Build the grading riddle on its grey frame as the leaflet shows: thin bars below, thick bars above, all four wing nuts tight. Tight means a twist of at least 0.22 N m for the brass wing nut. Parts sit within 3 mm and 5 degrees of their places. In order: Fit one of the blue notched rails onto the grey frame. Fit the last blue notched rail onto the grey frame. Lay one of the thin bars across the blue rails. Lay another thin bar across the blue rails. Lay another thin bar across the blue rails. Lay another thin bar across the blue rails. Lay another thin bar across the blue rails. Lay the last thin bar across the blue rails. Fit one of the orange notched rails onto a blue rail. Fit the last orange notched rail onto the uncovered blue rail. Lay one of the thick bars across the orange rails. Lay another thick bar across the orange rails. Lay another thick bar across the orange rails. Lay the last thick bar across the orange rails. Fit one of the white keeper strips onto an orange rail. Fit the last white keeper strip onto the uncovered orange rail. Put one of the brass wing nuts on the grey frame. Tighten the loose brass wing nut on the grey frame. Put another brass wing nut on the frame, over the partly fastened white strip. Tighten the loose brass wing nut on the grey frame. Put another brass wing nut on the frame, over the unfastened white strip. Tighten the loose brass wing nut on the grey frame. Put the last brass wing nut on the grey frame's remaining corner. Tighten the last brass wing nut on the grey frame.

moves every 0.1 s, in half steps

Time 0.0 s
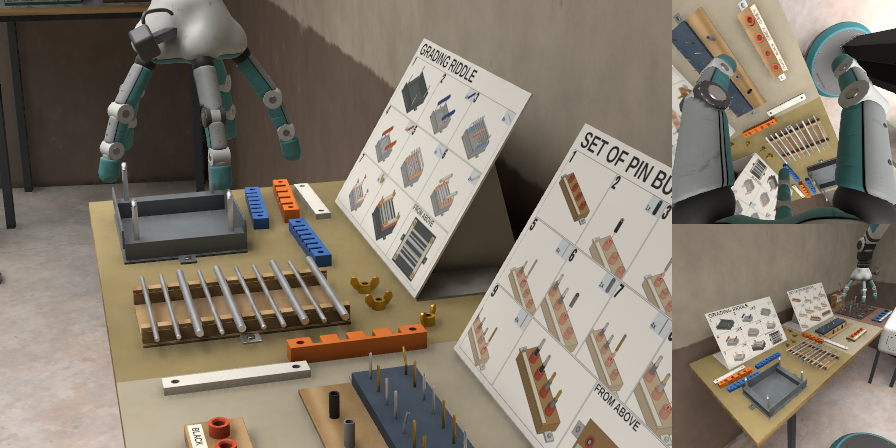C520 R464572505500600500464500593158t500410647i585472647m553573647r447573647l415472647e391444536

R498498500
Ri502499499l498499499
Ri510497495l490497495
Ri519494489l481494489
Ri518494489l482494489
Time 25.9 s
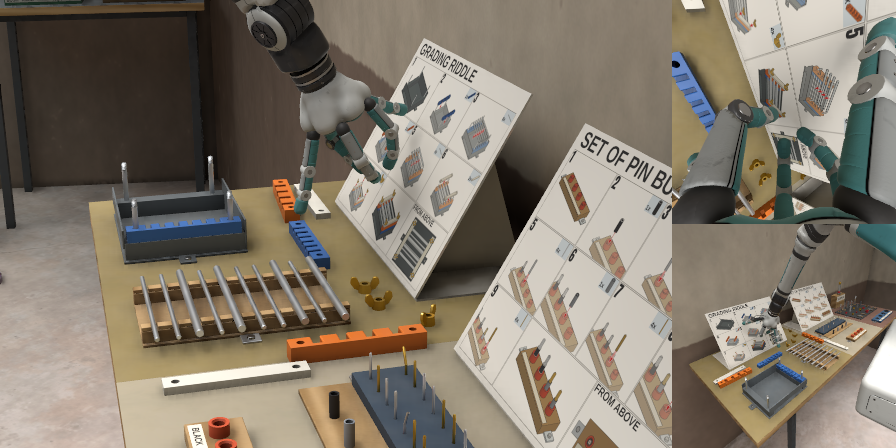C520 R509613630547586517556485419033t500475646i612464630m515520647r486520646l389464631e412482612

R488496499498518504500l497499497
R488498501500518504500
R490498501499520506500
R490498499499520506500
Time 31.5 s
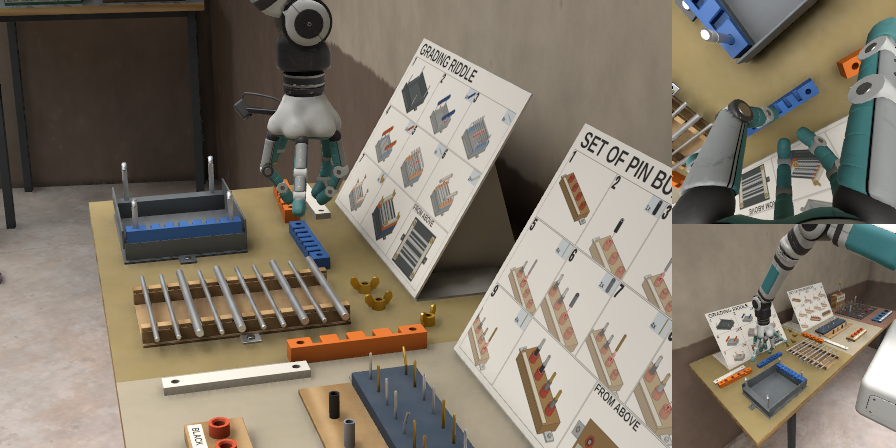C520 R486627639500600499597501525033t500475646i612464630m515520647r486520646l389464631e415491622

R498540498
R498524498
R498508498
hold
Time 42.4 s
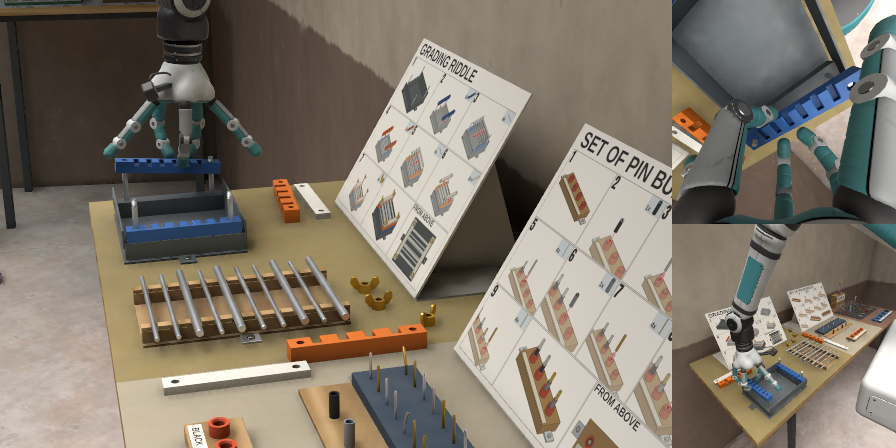C520 R435622679493600498475500597034t500475647i613463630m515520647r485520647l387464629e394474646

R498516498
R500512498
hold
hold
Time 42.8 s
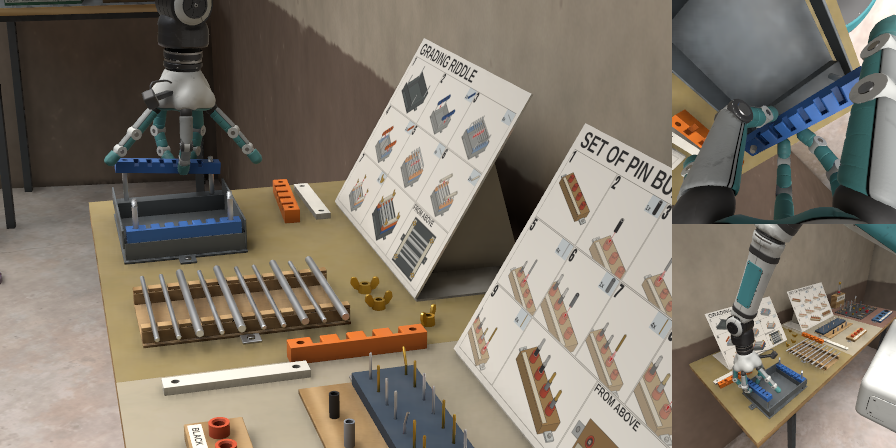C520 R436624679493600498475500597034t500475647i613463630m515520647r485520647l387464629e395476646

hold
Rt500502500m499498500r501498500
Rt500505500m497495500r503496500
Rt500505500m497495500r503496500
Rt500505500m496495500r504495500
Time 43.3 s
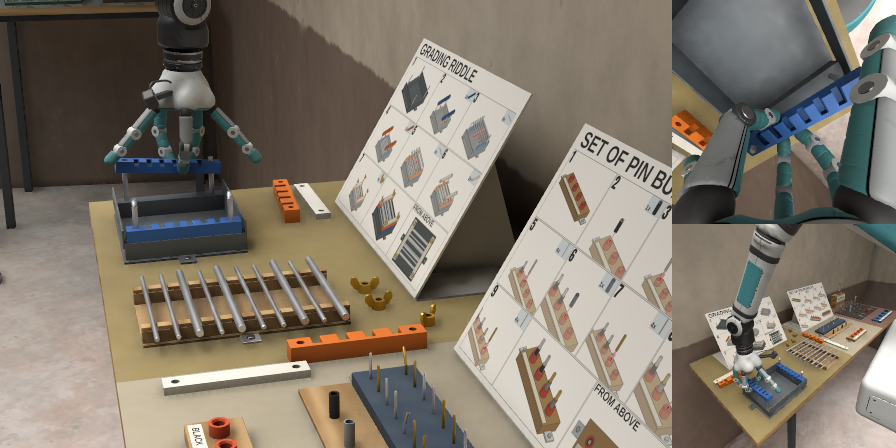C520 R436624679493600499475500597026t500479647i613463630m512517647r487517647l387464629e395476646

Rt500501500r504495500
Rt500502499m498498499r501498499
Rt500509495i499500501m495493495r504494495l503501503
Rt500517490i496501504m491487491r508488491l506502505
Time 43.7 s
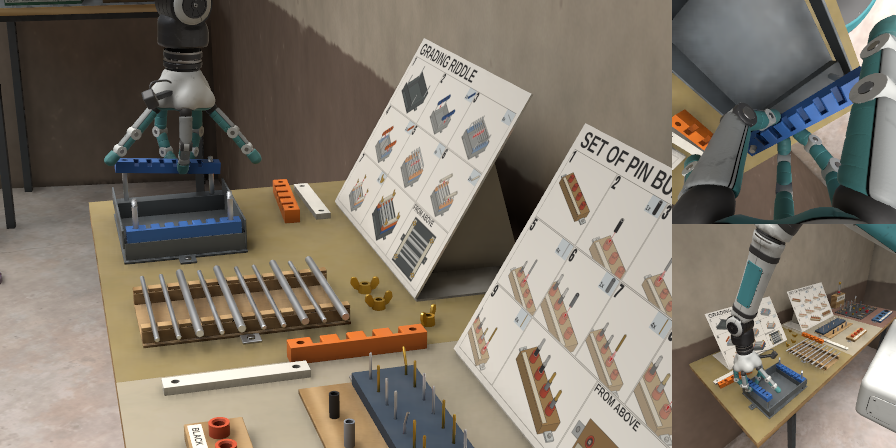C520 R435624679493600498475500597022t500480647i612464630m511515647r489515647l388464630e395476646

Rt500521487i493502506m490484489r510485489
Rt500520488i493502506l506502505
Ri494502505r509486491l506502505
R498494498500500498500i494502505r508486491l506502505
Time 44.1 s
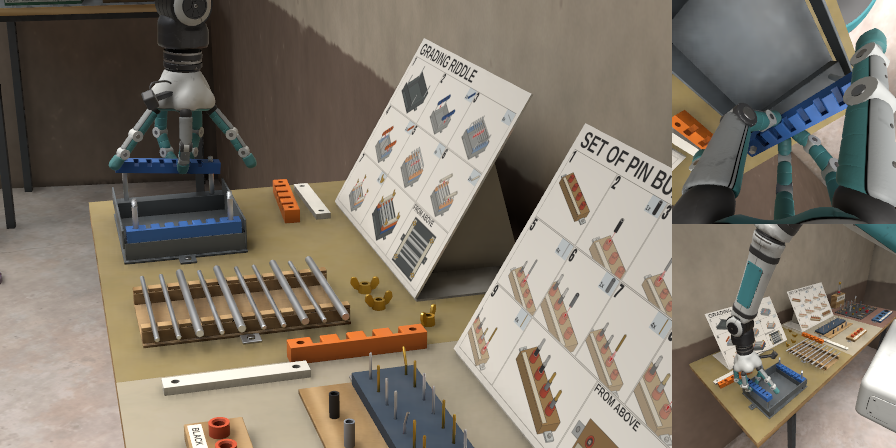C520 R436625679493600498475500597021t500481646i604466637m510515646r490515646l396467636e395477646

R498492498500500496500m492484490l506502504
R496492498503500494500l507502504
R496492498503500494500i498501501l507502504
R498492498501500494500r507485492l507502504
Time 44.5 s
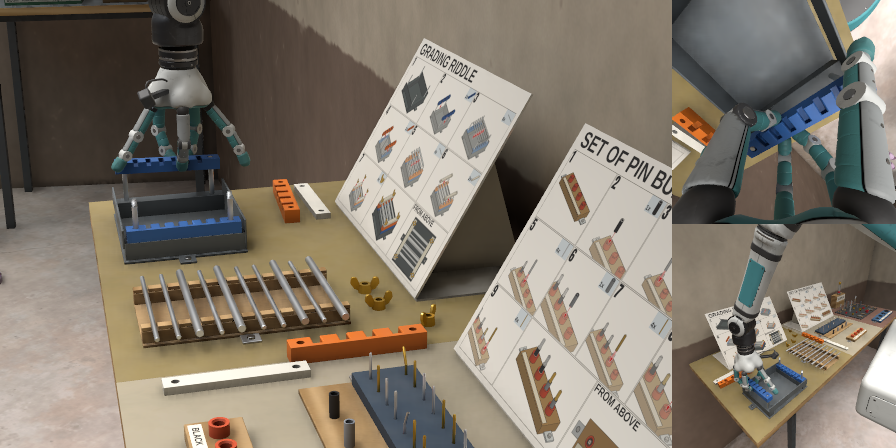C520 R435623679497600499475500597020t500481646i599468641m510515646r490515646l404469641e393475646

R498492498501500494500l507502504
R498494498503500494500
R498492498503500494500
R498492498m493484490l502501501
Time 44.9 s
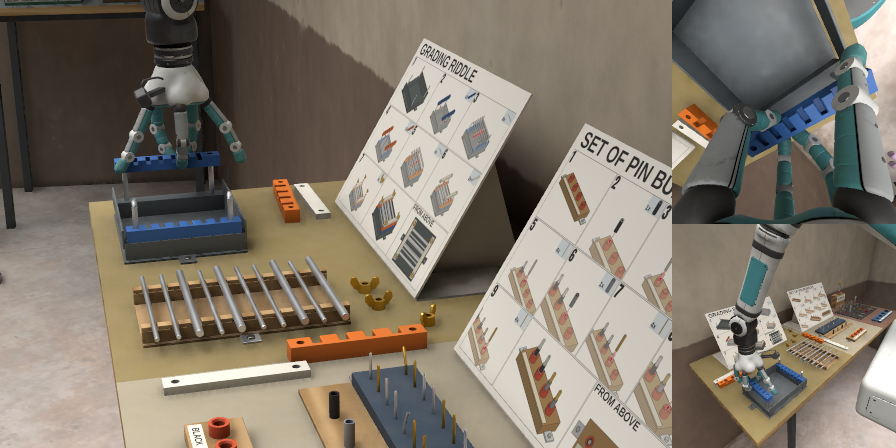C520 R435622679501600501476500597020t500481646i595469643m510515646r490515646l409471645e392473646

R498492498500500496500
R498492498
R498490498
Rm494484491r506485491l501500500
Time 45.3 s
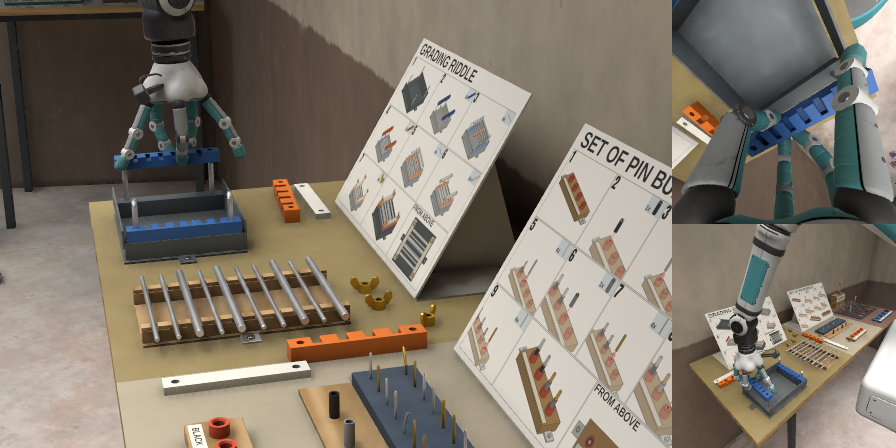C520 R435621679503600501475500597020t500480646i595469643m510515646r490515646l410471645e391472646

hold
hold
R498500496
R498504496498498502500
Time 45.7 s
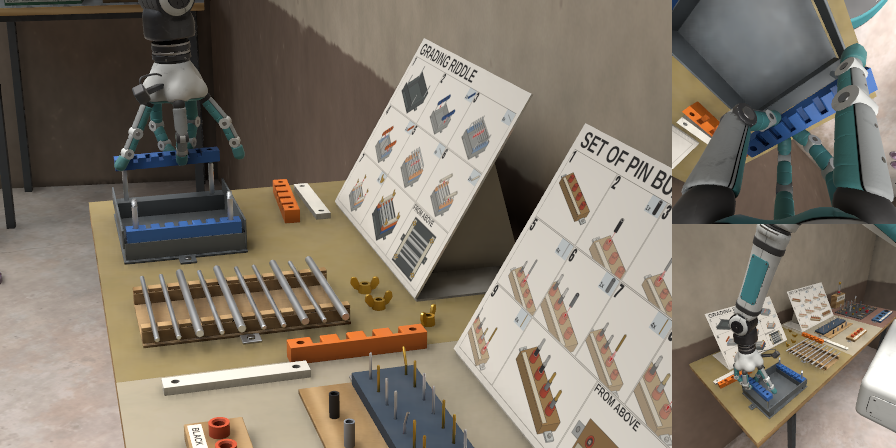C520 R435621679502600500475500597020t500480646i595469643m510514646r490514646l411471645e391472646

R498508496
R498510498498500502500m494483490r505484491
R500510498
R498516498
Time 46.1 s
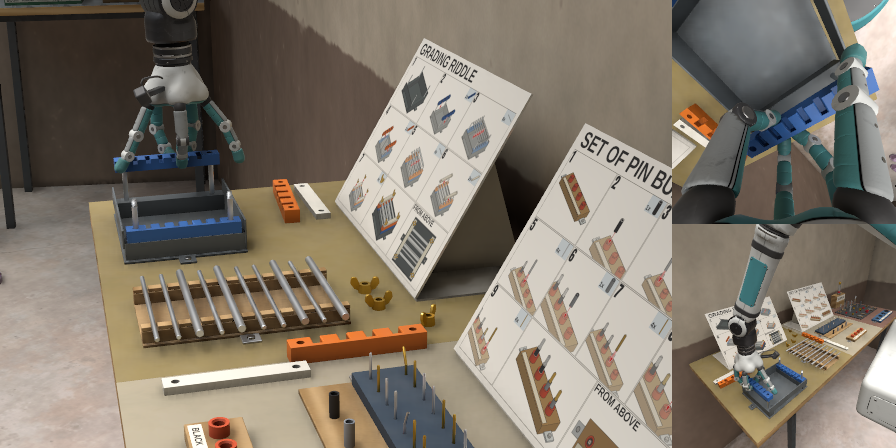C520 R435623679501600499475501597020t500480646i595469643m510514645r491514645l411471645e392473646

R498520498
R498524496m490487491r509487492
hold
hold
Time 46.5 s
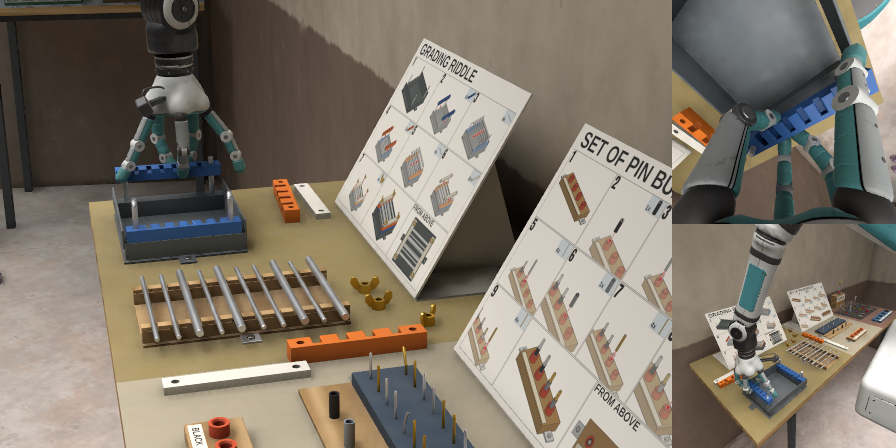C520 R435626679501600499475502597020t500480646i595469643m509514645r491514646l411471645e393476647

hold
Rt500520489m492485491r509486491
R498498498
R498508498
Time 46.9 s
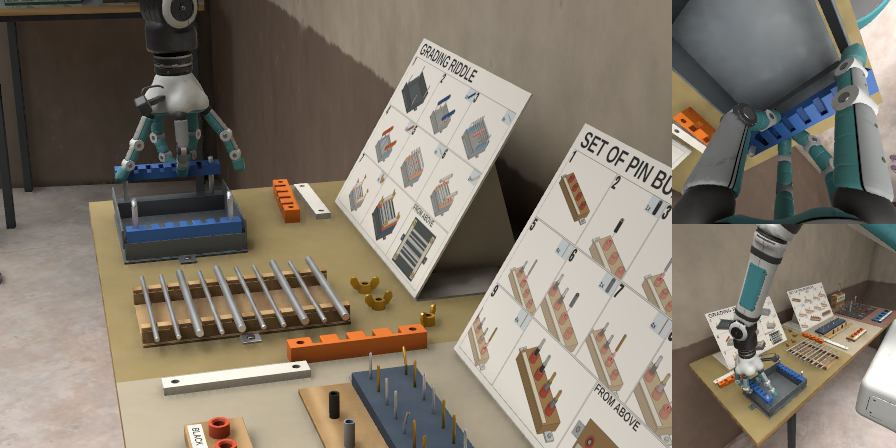C520 R435626679501600499475501597020t500480646i595469643m509515646r491514646l411471645e393475647

R498516498
R498522498
R498522498
R500522498m492484490r509485490
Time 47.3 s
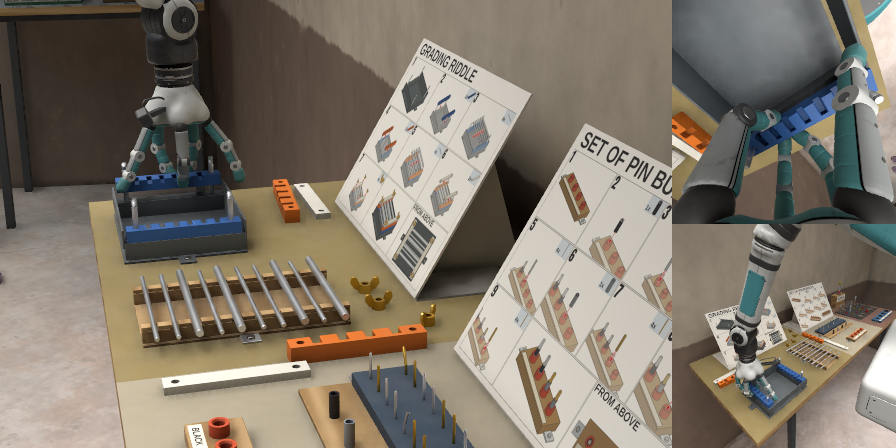C520 R435631679501600499475502597020t500480646i595469643m509515646r491514646l411471645e395479649

R498520498
R498516498
R498512498
hold
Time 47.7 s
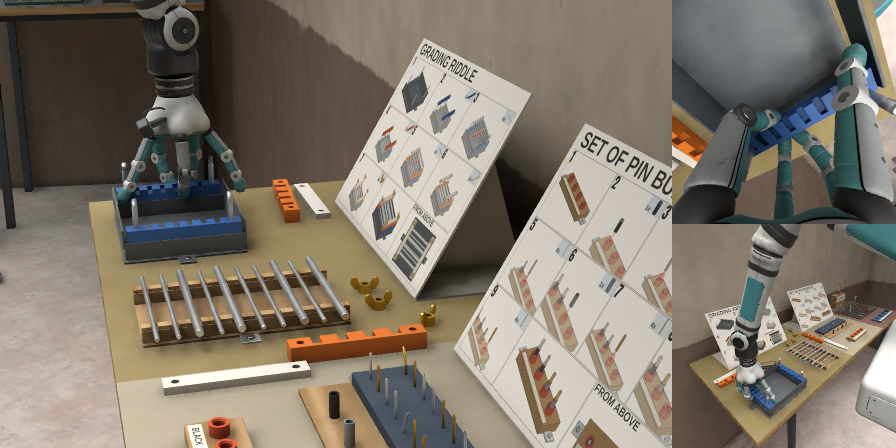C520 R435635679501600499475502597020t500480646i595469643m510514646r491514645l411471645e396482650

hold
R498500496
hold
Rt500515492i504499498m494488493r506488493
Rt500505498i501500499m498496498r502496498
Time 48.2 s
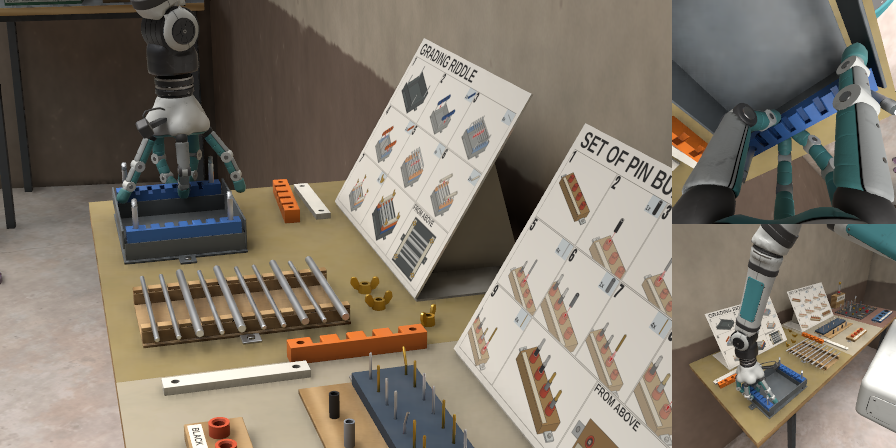C520 R435635679501600499475502597020t500480646i596469642m510514646r491514646l411471645e396482650

Rt500499500i499500500m501500500r500501500
hold
Rt500499500i497501502m501500500r500500499
Ri499500501m501500500r499500500
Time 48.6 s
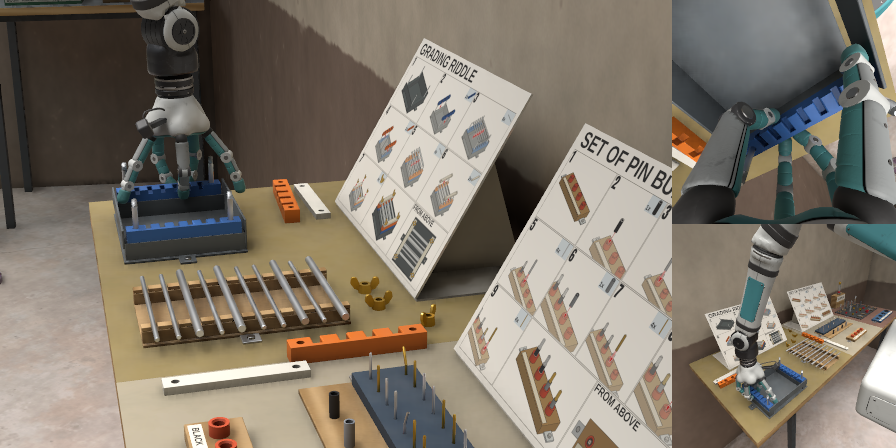C520 R435635679501600499475502597024t500478647i594469644m511516646r490516646l411471645e396482650

Rt500497500i501500500m503503500r497503500l496499498
R500498498t500496499i503499498m504504499r496504500
Ri504499498l496499498
Rt500499500i507498495m502502500l491497495
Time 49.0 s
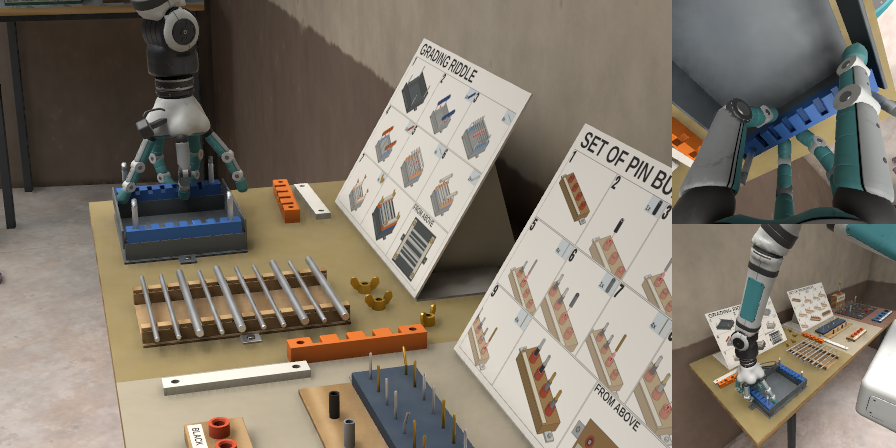C520 R435635679501600499475502597033t500474646i596469642m514519645r487520646l407470643e397482650

R498496498i512496491m501501501r499501501l488496493
R498484498i510497493l488496492
R498466498t500501500i510497493l491497493
R496442496i510498492
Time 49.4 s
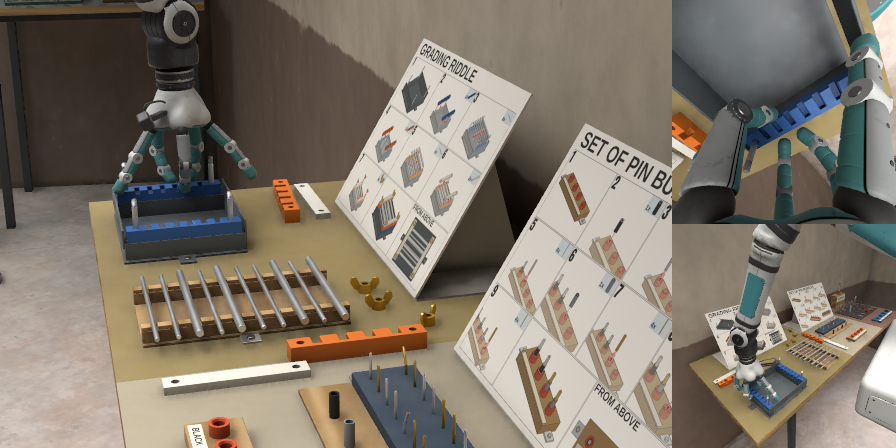C520 R435630679502600499475501597034t500475646i604466637m515520646r486521647l394466635e395480649

R497424492500502500500i510498492l496498497
R499426470500512500500i507498494l496498497
R502440440500524500500l496499497
R504468412500536502500l497499498
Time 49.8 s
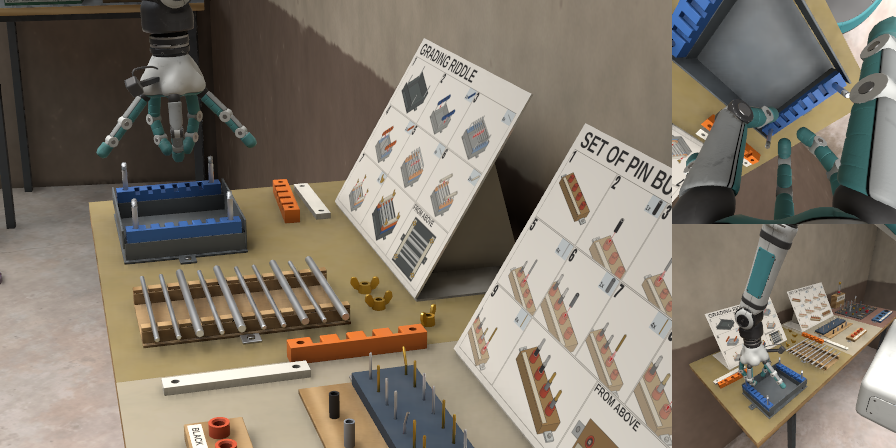C520 R436616670502600499487501599033t500475646i612464630m515520646r486521647l389464631e390468642

R504494394500542502500r499500500
R503508386500546500500
R503508386500546500500l499500499
R502506388500546500500
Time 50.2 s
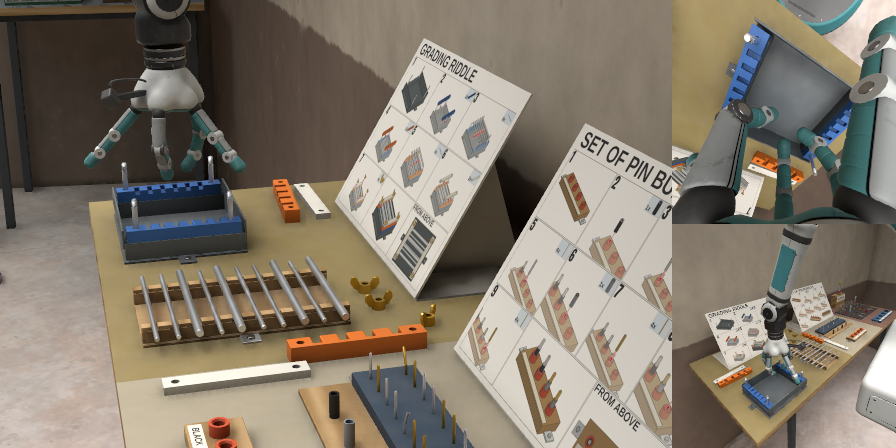C520 R436618647501600499520501598034t500475646i612464630m515520646r485520647l389464631e393465630

R502506388500546500500
R503506386500546500500
R503506386500546500500
R502506388500546500500
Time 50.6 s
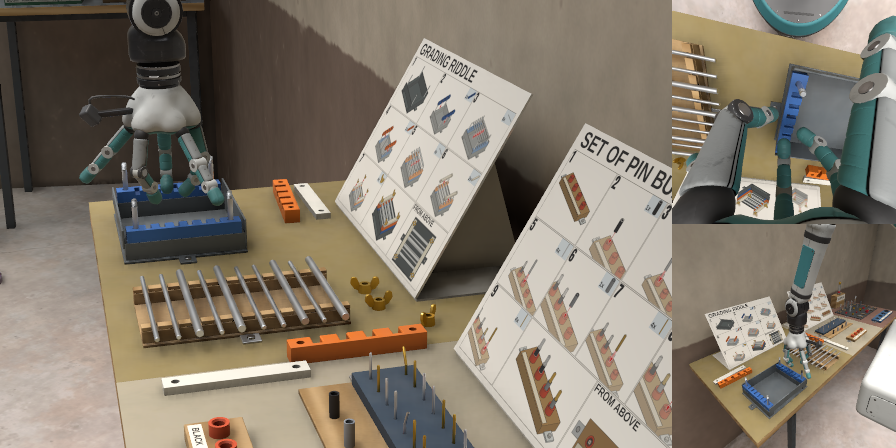C520 R437620623500600500552500585034t500475646i612464630m515520646r485520647l389464631e397463617

R501508388498546500500
R502508388498546500500
R502506388500546500500
R503506386500546500500
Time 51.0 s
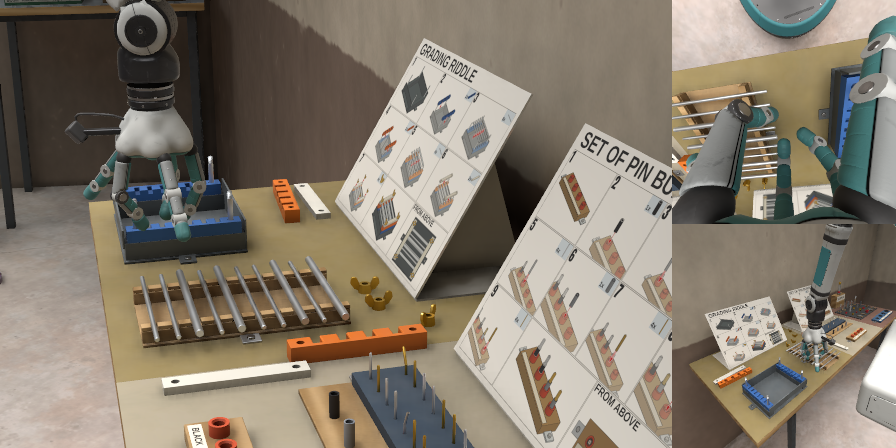C520 R438621599500600500578500563034t500475646i612464630m515520646r485520647l389464631e399464602

R502506388498546500500
R504506394498542500500
R503506404500540500500
R500504420500534500500
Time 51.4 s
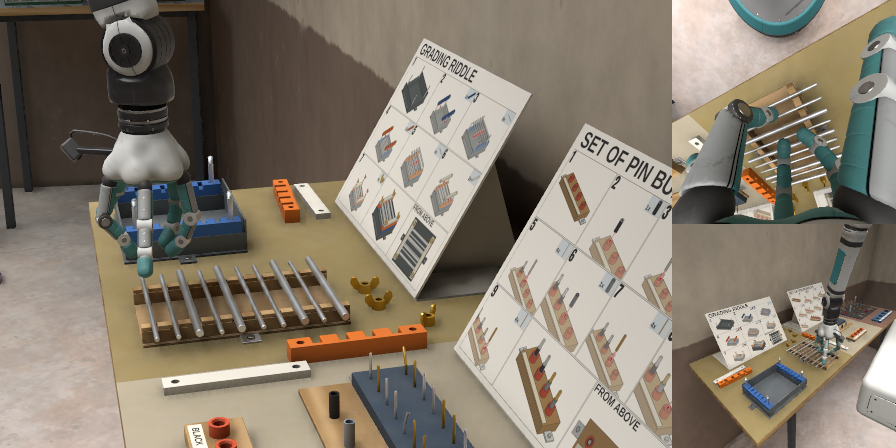C520 R439623577500600501593500536034t500475646i612464630m515520646r485520647l389464631e400467588

R500502436498526500500
R500502456498518500500
R498500474498510500500
R497500488
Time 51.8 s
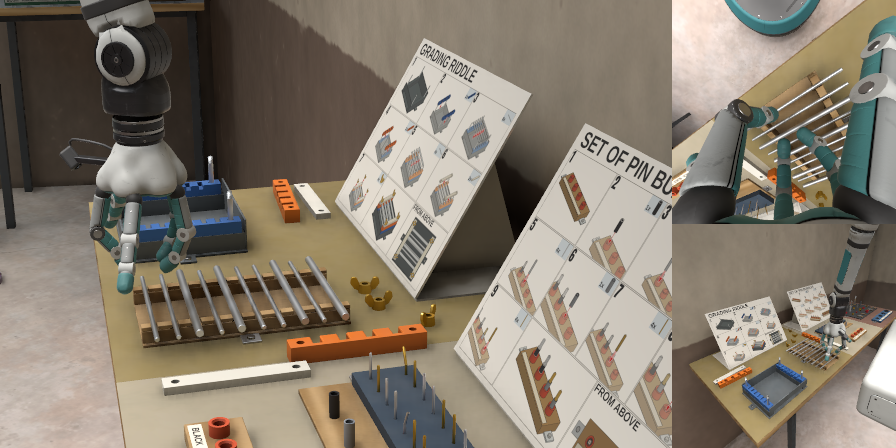C520 R439624569500600500597500525034t500475646i612464630m515520646r485520647l389464631e399468582

R498498498500502500500
hold
hold
R498498500
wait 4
R498498502
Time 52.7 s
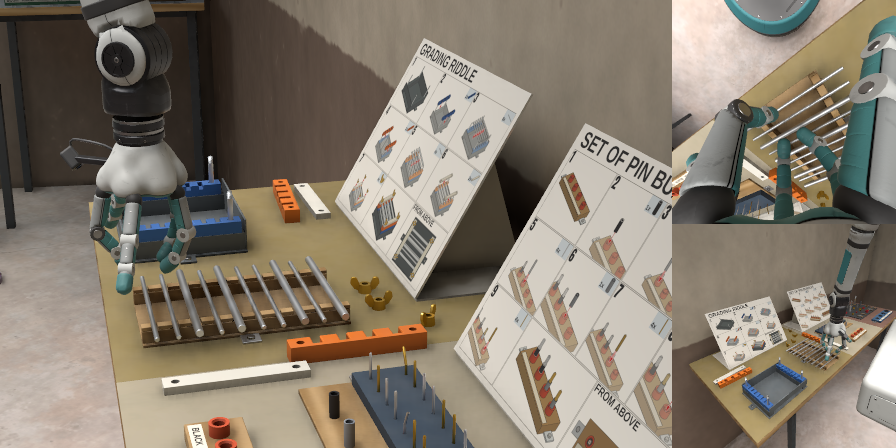C520 R439624569500600500597500524034t500475646i612464630m515520646r485520647l389464631e399468582

hold
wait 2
Rt500503500m498498500r502497500
Rt500506500m496495500r504494500
Rt500509500m494492500r506492500
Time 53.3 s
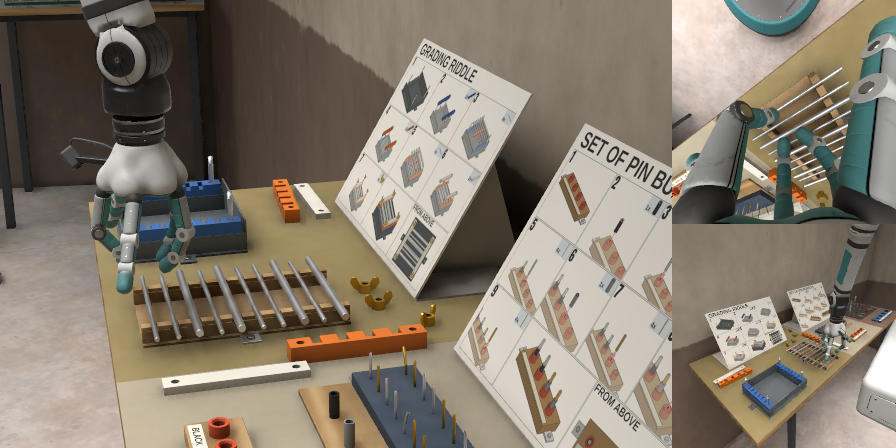C520 R439623569500600500597500524029t500478646i612464630m513518647r487518647l389464631e399468582

Rt500504500m498497500r502497500
Rt500509496i499500501m495493496r505493496l500500499
Rt500501500i501500499m499499500r501498500l498499498
Rt500503501m498497501r502497501l498499498
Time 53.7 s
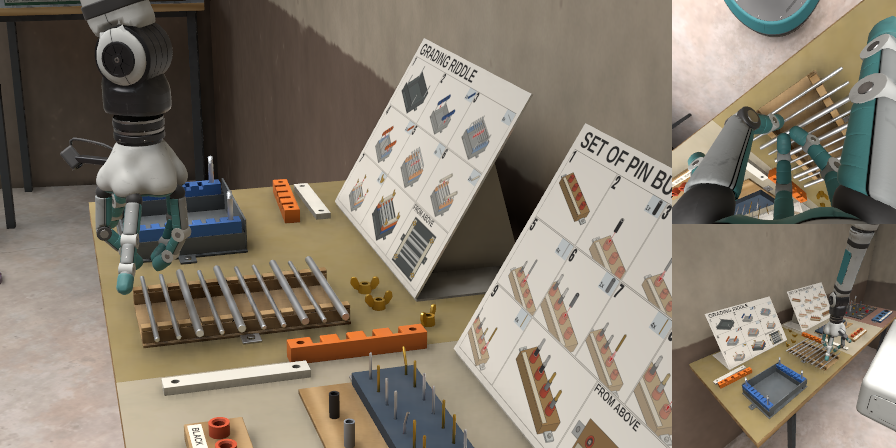C520 R439623569500600500597500524012t500487645i612464630m508512645r491512645l390465632e399468582

hold
Rt500508496i500499500m495493496r505493496l499500499
Rt500520487i497500502m489484488r512484488l502501502
R498502502t500498501i502499498m500500501r500501500l498499498
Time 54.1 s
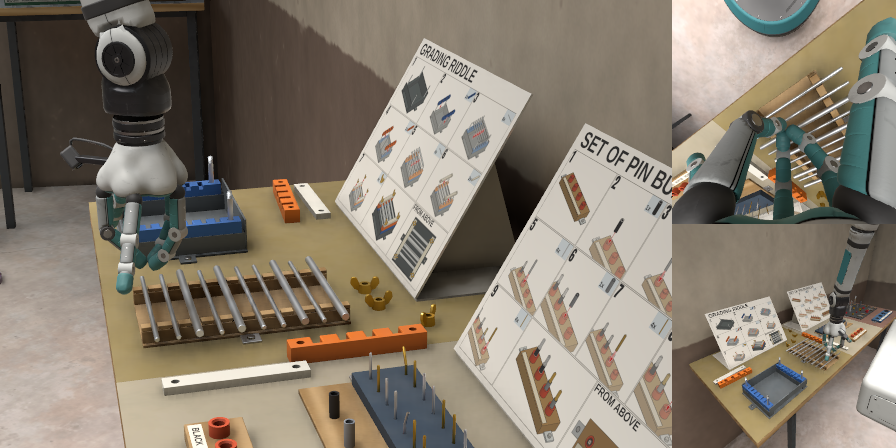C520 R439624569500600500597500524000t500494642i611464631m506506644r494506644l390464632e399468582

R496508502
R496514502i503499498
R498514500l499500499
R498514502m500501500
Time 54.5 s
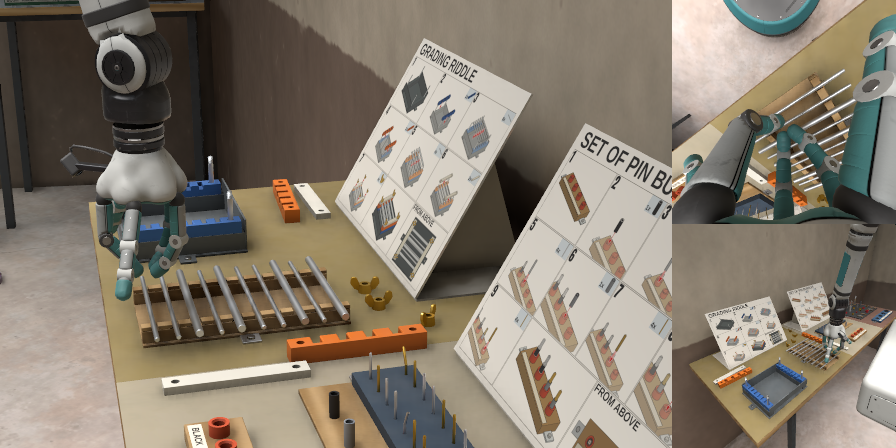C520 R439626569500600500597500524009t500487646i612463629m507510647r492510646l387463629e401470582

R498514502
R498514502
R496514502
R496514502
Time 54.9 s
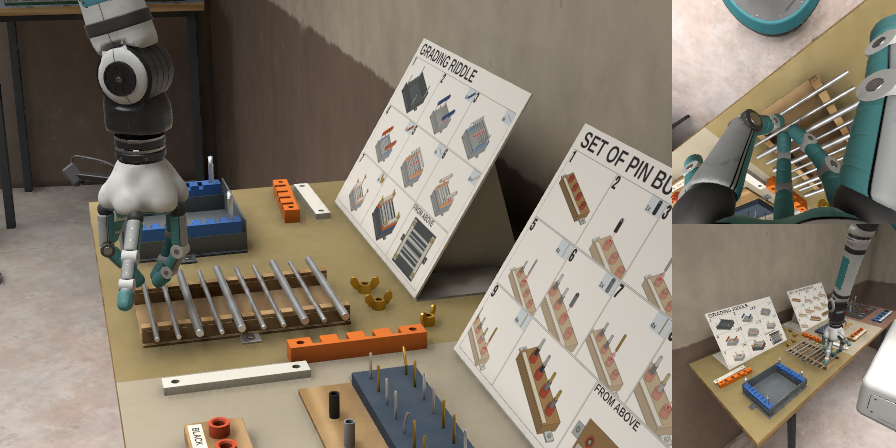C520 R439630570499600500597500524010t500487646i613463629m508510647r492510646l387464629e403472581

R496514502498500498500
R498512502
R498514502
R498514502
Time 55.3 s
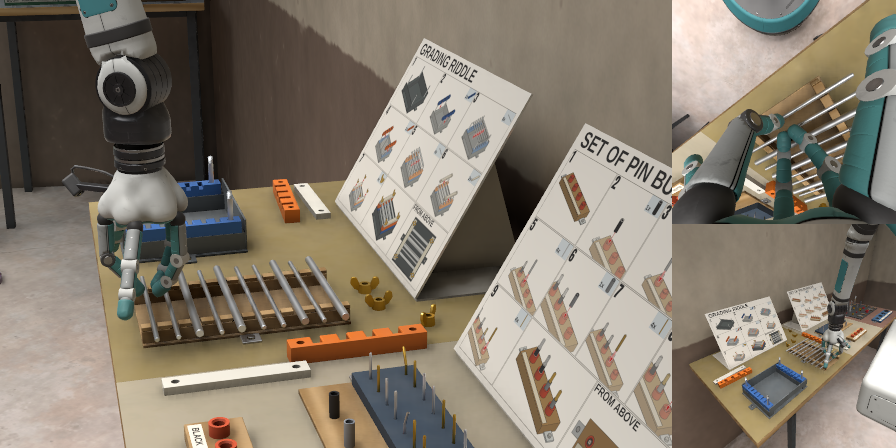C520 R439633570500600500597500524010t500487646i613463629m508510647r492510646l387464629e404475581

R496514502
R498514500
R498516500
R498516500
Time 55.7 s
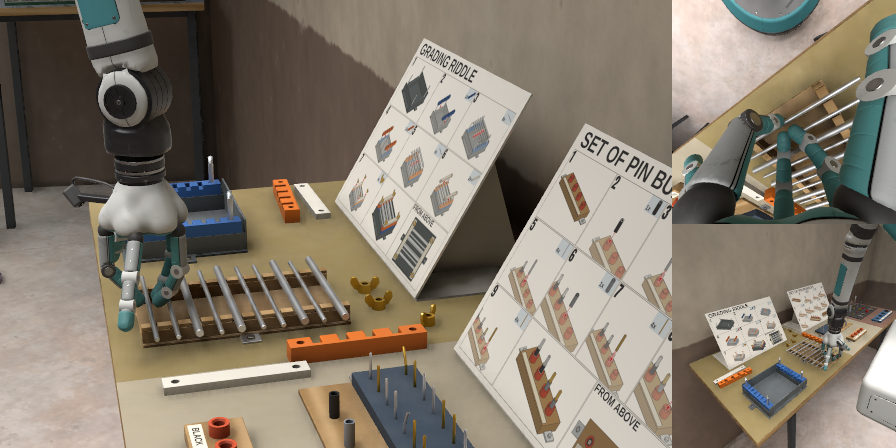C520 R439636570500600500597500524010t500487646i613463629m508510647r492510646l387464629e406478581

R498514500
R498508500
hold
hold
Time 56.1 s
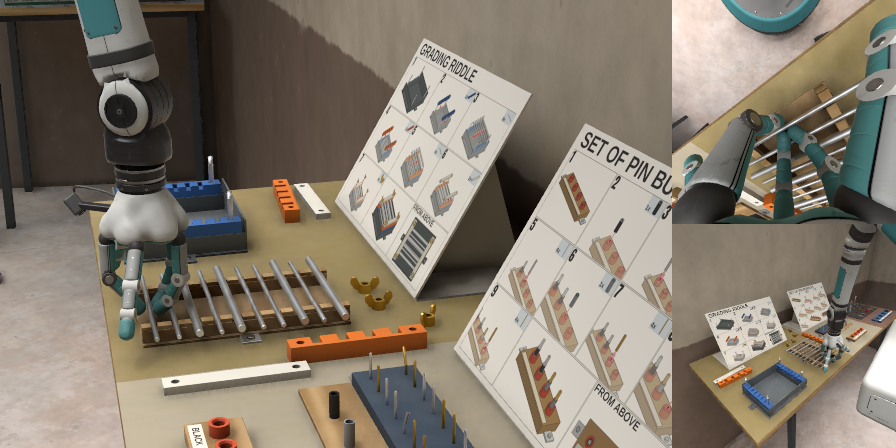C520 R439639570500600500597500524010t500487646i613463629m508510647r492510646l387464629e407479580

hold
Rt500502500m499498500r501499500
Rt500505500m497496500r503497500
R498500500m496496500
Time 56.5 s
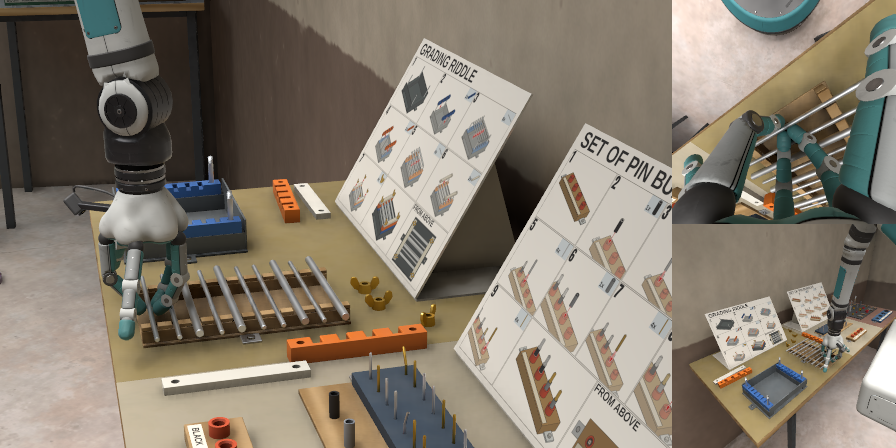C520 R439639570500600500597500524007t500489647i613463629m507509647r493510647l387464629e407479580

Rt500500499m496496500r503496500
Rt500502499m497497498r501499499
Rt500506497i497501503m496495496r503496497l503501503
Rt500507497i494502505m496495495r504496496l506502505
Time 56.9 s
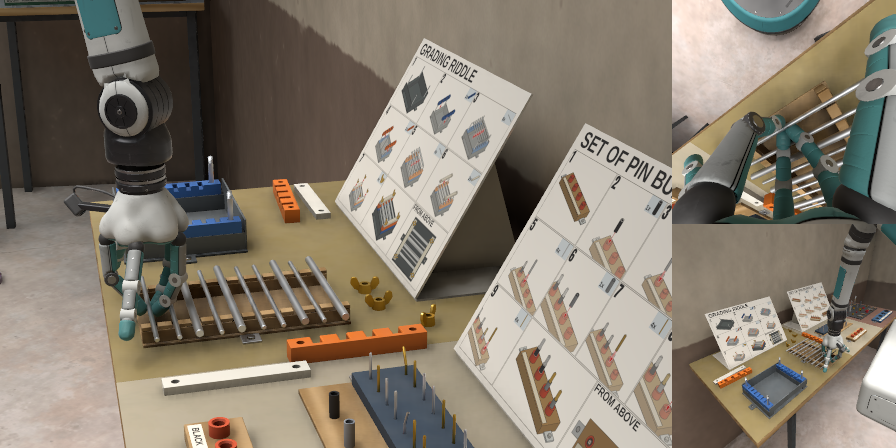C520 R439639570500600500597500524005t500489647i612463629m506508648r493508647l388464630e407480580

Rt500507497i494502505l506502505
R498496500i494502505m495494496l506502505
R498490502i494502505l506502505
R498480502i494502505m496495497l506502505
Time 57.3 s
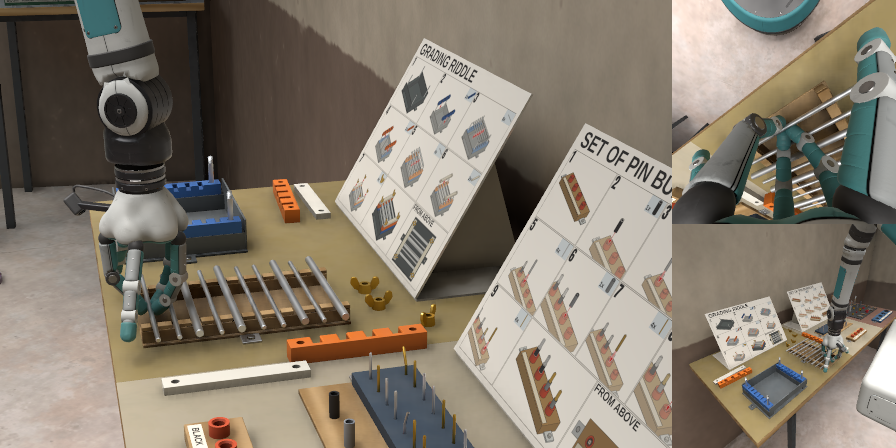C520 R439638570500600500597500524004t500490647i605466636m506508647r493508647l395466636e407479580

R498464500i494502504l506502504
R498446500i494502504l503501502
R500422504500496500500
R501410512500488502500i496502503l503501501
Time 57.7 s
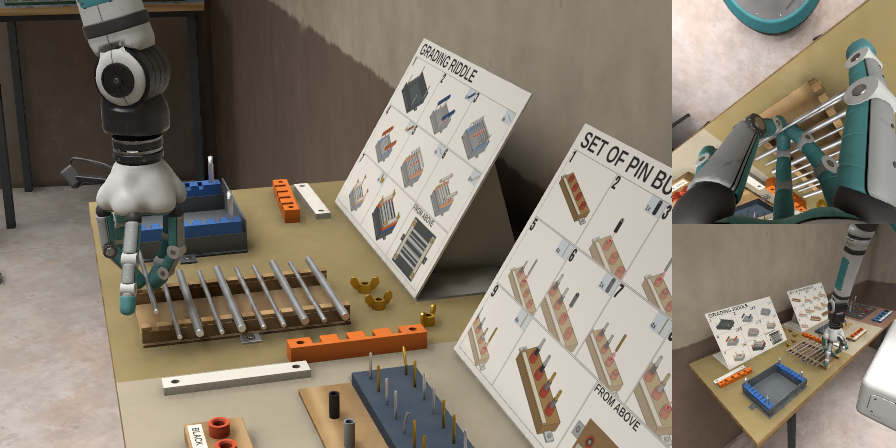C520 R439627571500600499597500525004t500490647i598468641m506508647r493508647l400468640e401470583

R507428535500462504500
R513458559499438508500i498501501l503501502
R515482572497426510500l504501502
R517494574495422508500
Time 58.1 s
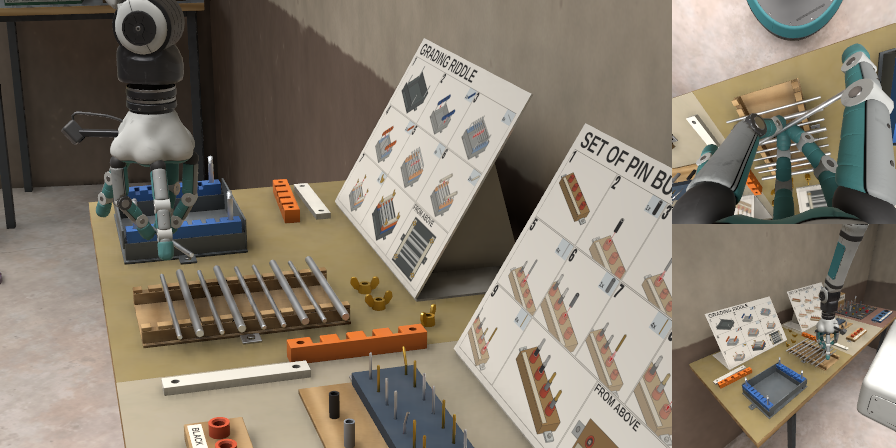C520 R441617581496600497580504560004t500490647i595469643m506508647r493508647l404469642e397464591

R513498574495422506500i499500500
R511498571495422506500
R507498571493422505500
R505500571494422503500
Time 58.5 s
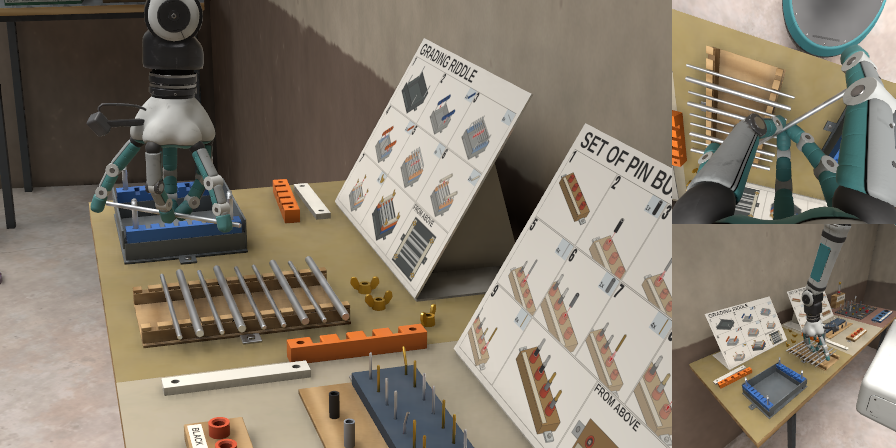C520 R444617595495600492540510591004t500490647i594470643m506508647r493508647l407470643e399464603

R501498570494424501500
R495498570492424501500
R489498569492424501500
R484500569492424499500
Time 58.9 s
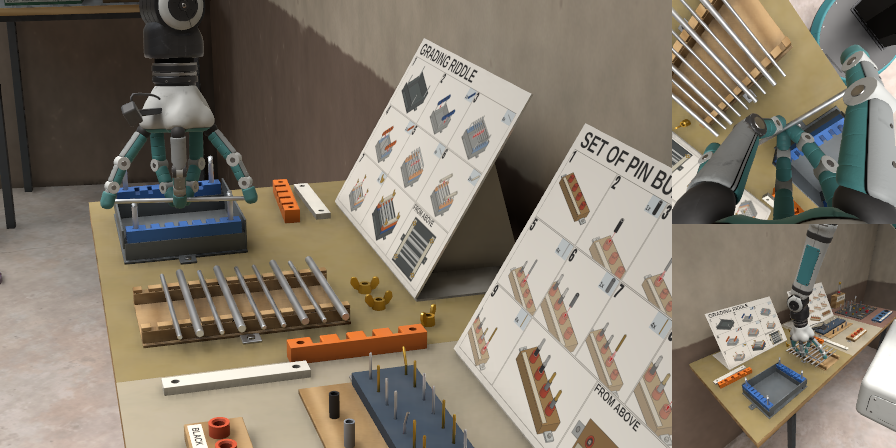C520 R444617612501599483477517596004t500490647i594470643m506508647r493508647l407470643e398464614

R478498566492424497500
R472498566492422497500
R468498563494422495500
R464500563495424493500
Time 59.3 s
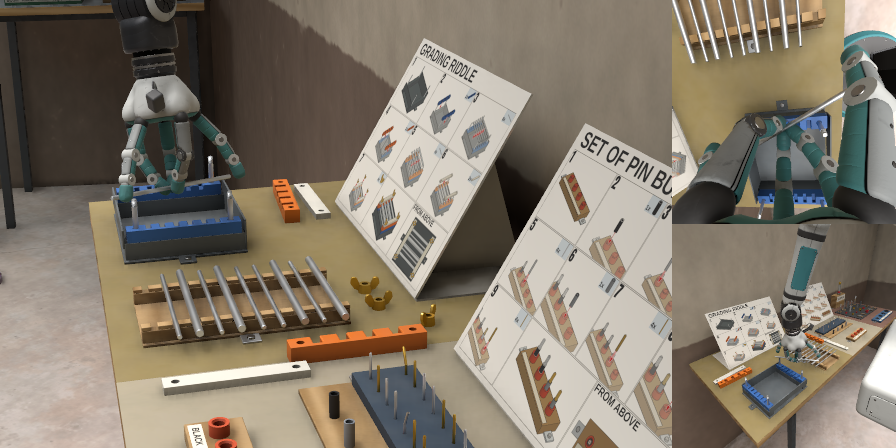C520 R439617626514597481429523567004t500490647i594470643m506508647r493508647l407470643e393462624

R463500557497432494500
R463500551496438496500
R466498545498442496500
R468498539498446496500
